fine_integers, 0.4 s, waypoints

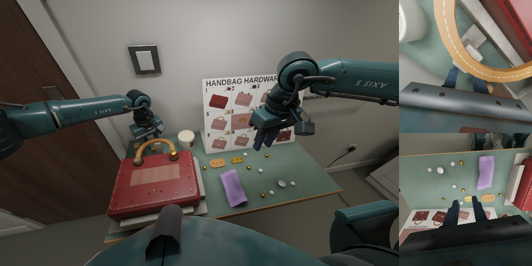R 353 -248 173, -1 0 -100, -19 98 0, 30. L 539 110 39, 0 0 -100, -51 86 0, 31. Base. Head -10 43. Camera 111 -15 479, 72 -13 -68, -18 -98 0
35327,-24816,17262,2919,-31204,-3,2981,53926,10975,3941,-8312,30277,14,3062,0,0,0,-1762,7507

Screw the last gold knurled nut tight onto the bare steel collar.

35327,-24813,17262,2874,-31199,33,2981,54393,11560,990,-8303,30243,0,3062,-11,-9,-1,-1759,7505
